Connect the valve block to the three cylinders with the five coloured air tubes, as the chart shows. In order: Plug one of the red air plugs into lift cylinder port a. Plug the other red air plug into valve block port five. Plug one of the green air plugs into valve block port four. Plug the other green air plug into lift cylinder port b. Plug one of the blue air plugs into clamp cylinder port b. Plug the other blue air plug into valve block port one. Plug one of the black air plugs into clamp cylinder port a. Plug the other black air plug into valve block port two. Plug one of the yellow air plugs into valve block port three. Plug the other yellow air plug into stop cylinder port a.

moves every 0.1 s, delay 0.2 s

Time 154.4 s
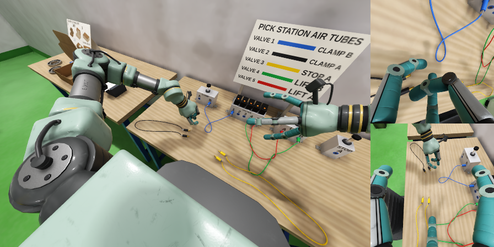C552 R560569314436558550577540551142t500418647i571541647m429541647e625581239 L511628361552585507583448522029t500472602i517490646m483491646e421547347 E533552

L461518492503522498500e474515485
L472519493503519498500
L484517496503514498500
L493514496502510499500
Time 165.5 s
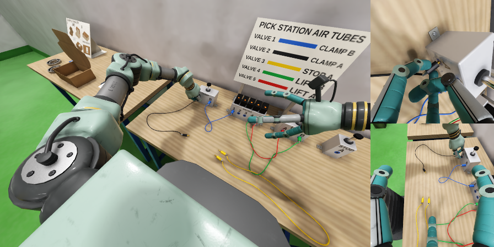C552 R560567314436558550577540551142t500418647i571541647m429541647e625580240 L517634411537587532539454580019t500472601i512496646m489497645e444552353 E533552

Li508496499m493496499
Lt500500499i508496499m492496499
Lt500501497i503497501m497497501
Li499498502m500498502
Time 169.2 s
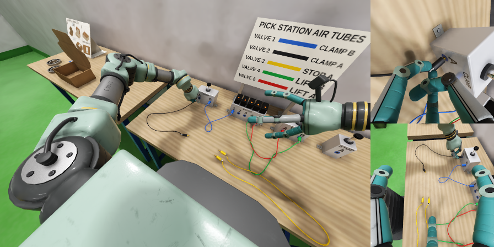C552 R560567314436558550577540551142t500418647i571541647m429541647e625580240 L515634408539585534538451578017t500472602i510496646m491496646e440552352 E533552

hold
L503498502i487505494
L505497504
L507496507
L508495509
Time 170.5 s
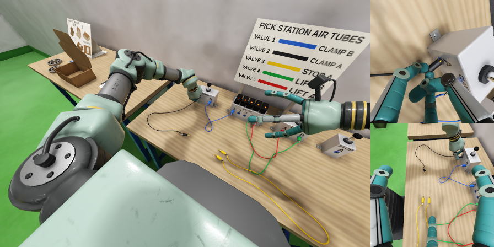C552 R560567315436558550577539551142t500418647i571541647m429541647e626580242 L518634412523588542547452574023t500472600i508488648m490488648e452549355 E533552

L503498509492500483500e484511499
L502498509491501480500e478518498
L501498506494501484500e482514498
L500499500
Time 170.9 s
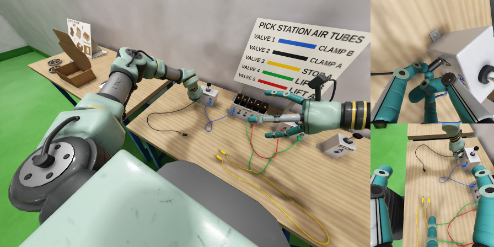C552 R560567315436558550577539551142t500418647i571541647m429541647e626580242 L518634412532588537541453578024t500472600i508487648m490487648e448550355 E533552

L500500496
L499501493
L499500494
L499499494t500500502
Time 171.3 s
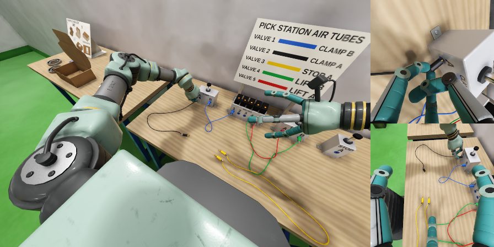C552 R560568315436558550577540551142t500418647i571541647m429541647e625580241 L516634410538586534538452579018t500472600i508493647m490493647e442551353 E533552

Lt500500501i487506493m512503494
Li487504493
Lt500500501i487503494
L501498498500500500500
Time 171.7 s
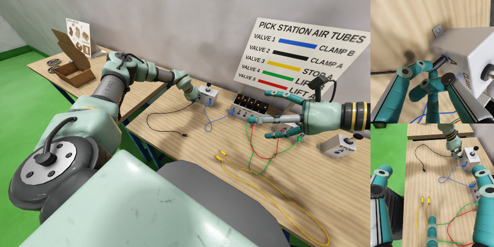C552 R560568314436558550577540551142t500418647i571541647m429541647e625580240 L516635408539585535538451578016t500472601i508497647m490497647e441551352 E533552

Lm512500494
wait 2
L502497500
L503496503
L505495506
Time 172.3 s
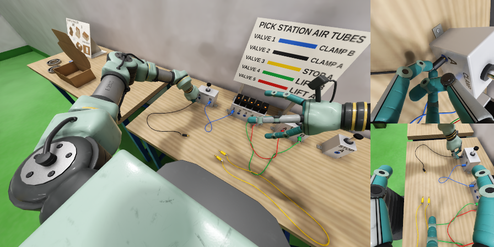C552 R560568314436558550577540551142t500418647i571541647m429541647e625580240 L516635408539585535538451578016t500472602i508497647m490496647e441551352 E533552

L506494508
L507495509
L508495510502500501500
L508496508505500506500
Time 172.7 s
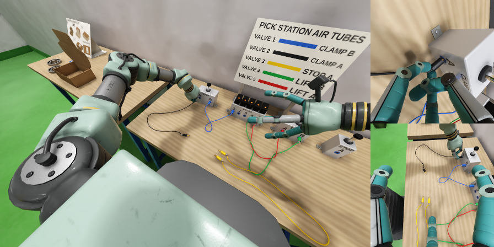C552 R560567314437558550577539551142t500418647i571541647m429541647e625580241 L517634410538586534538452579019t500472602i508492648m490492647e443551353 E533552

L509496506509500512500
L510497504513500517500m512508493
L510497503513500517500t500500498m512508493
L507497504506500507500
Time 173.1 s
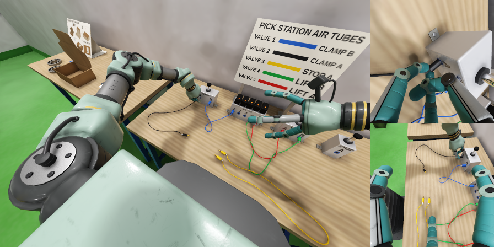C552 R560567315437558550577539551142t500418647i571541647m429541647e626580241 L518634412531587538542452577022t500472602i508489648m490489647e450549354 E533552

L504497506498500494500
L501497508492501484500
L500498507491501480500
L499498503494501485500
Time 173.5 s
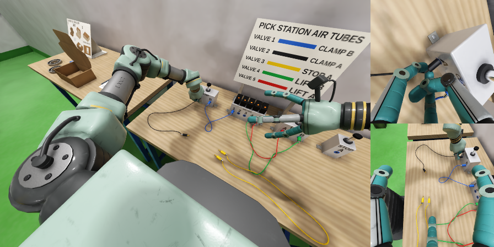C552 R560568315436558550577540551142t500418647i571541647m429541647e625580241 L518634412524588541545452575023t500472600i509487649m491488647e450549355 E533552

L498500498497500491500
L498501494
L498501491e493499499
L498500491e497498500
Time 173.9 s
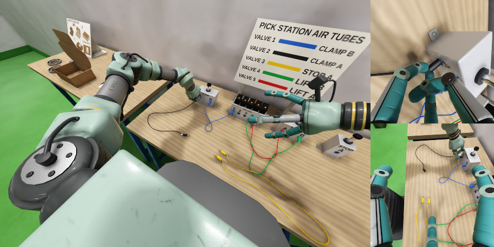C552 R560568315436559550577539551142t500418647i571541647m429541647e626580241 L518634411537586534539452579022t500472600i508489648m490489647e445552353 E533552

L498499492t500500502
L498499494t500500501i486504493m511501495
Lt500500499i486501494m511499495
hold
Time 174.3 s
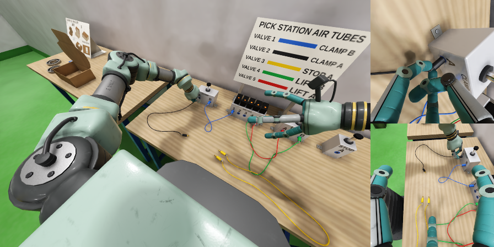C552 R560568314436558550577540551142t500418647i571541647m429541647e625580240 L516635409538586535538451579016t500472601i509497647m491496646e441551352 E533552

Lt500500499
Lt500500501
Li505497500m493496500
Lt500500502i508496500
Li507495500m492496500
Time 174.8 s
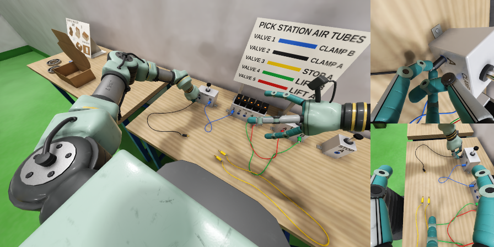C552 R560568314436558550577540551142t500418647i571541647m429541647e625580240 L516635408539585535538451578016t500472600i509498647m491497646e441551352 E533552

Li506494499m491496499
Li504494500m497497500
Lt500500498i502495500m500498501
hold
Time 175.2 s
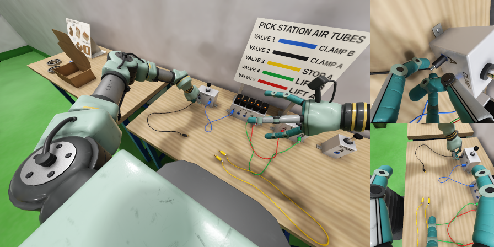C552 R560568314436558550577540551142t500418647i571541647m429541647e625580240 L516635408539585535538451578028t500472602i516494646m481491645e441551352 E533552

Li499498500
hold
hold
L496493492501503500500t500500501
L492487484502507501500
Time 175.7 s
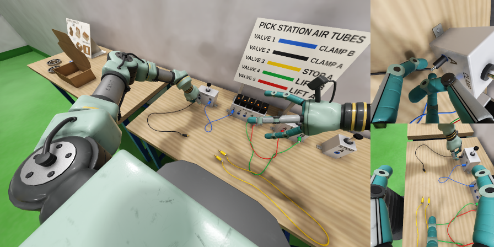C552 R560568314436558550577540551142t500418647i571541647m429541647e625580240 L516635408539585535538451579029t500472600i517491647m483491646e441551352 E533552

L485481471503514502500t500500502
L480479460503519502500
L477481453503522502500
L476484451503523502500
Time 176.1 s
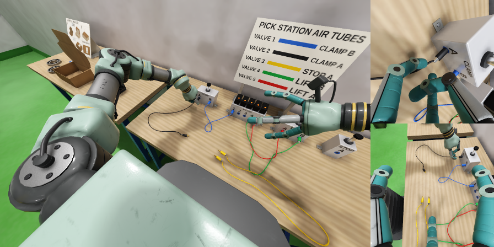C552 R560568314436558550577540551142t500418647i571541647m429541647e625580240 L512630401541585532548450572029t500472602i517491647m483491646e432547351 E533552

L477488451503524501500e464490487
L477492450503524501500
L478495451502524501500e465501485
L479497451502524501500
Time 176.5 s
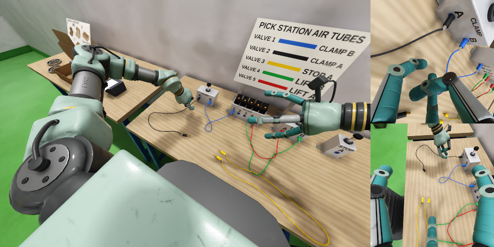C552 R560567314436558550577540551142t500418647i571541647m429541647e625580240 L505626385548585523567448554029t500472602i517490647m483491646e419543346 E533552

L479500452502524501500
L480502452503524500500
L481505454503524500500
L483507455503524500500e479509488
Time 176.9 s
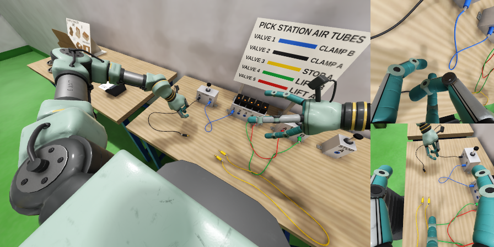C552 R560568314436558550577540551142t500418647i571541647m429541647e625580240 L498626368552585512579448531029t500472602i517490647m483491646e407544340 E533552

L485511458503524500500
L487515460503524499500
L491517467503522499500
L494519474503519499500
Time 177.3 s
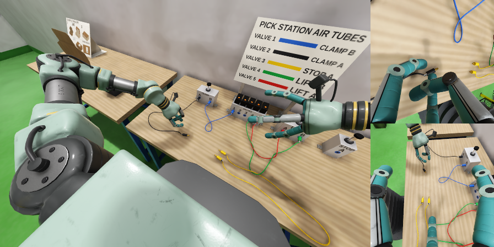C552 R560567314436559550577540551142t500418647i571541647m429541647e625579241 L493628355553585502584447509029t500472602i517490647m483491646e402546336 E533552

L498517484503514499500
L500514491502509499500
hold
L501503497
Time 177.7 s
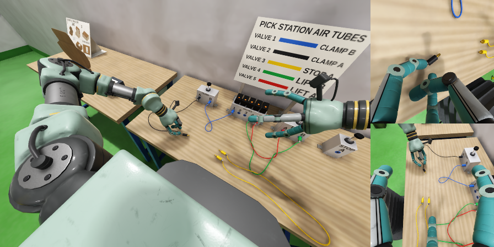C552 R560567314436559550577540551142t500418647i571541647m429541647e625579241 L491634347554584493583446490029t500472602i517490647m483491646e400548335 E533552

hold
hold
hold
hold
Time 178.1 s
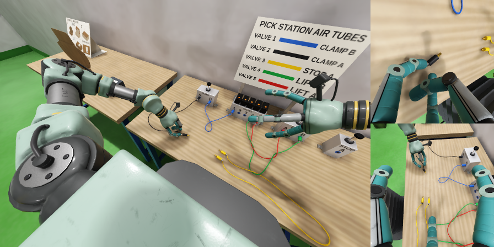C552 R560567314436558550577540551142t500418647i571541647m429541647e625579241 L491636347554584492583445487029t500472602i517490647m483491646e401549336 E533552

hold
hold
L501499499
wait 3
L504502498500501500500
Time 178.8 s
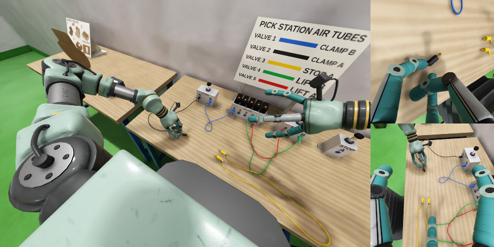C552 R560567314436558550577540551142t500418647i571541647m429541647e625579241 L492636347554584492583445487029t500472602i517490647m483491646e401549336 E533552

L507506497
L511509496500502500500
L512511496
L511511496
L508510497500501500500
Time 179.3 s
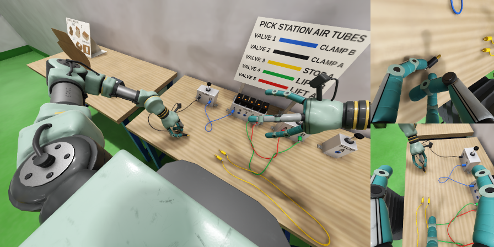C552 R560567314436559550577540551142t500418647i571541647m429541647e625579241 L494638346554584491583445486029t500472602i517490647m483491646e405551339 E533552

L505508497
L502506498
Li501499501m500499501
Li502496502m500497503
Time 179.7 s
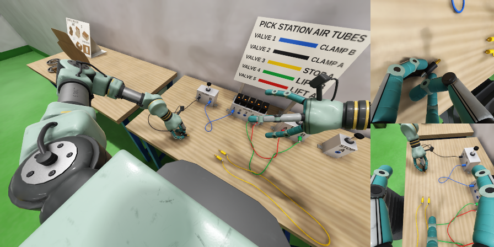C552 R560567314436558550577540551142t500418647i571541647m429541647e625579241 L496642346554584491582445485027t500472602i516492646m484492646e408552340 E533552

Li504493503m500494503
Li504491504m500492503
Li504489504m498489504
Li490500500m510500500
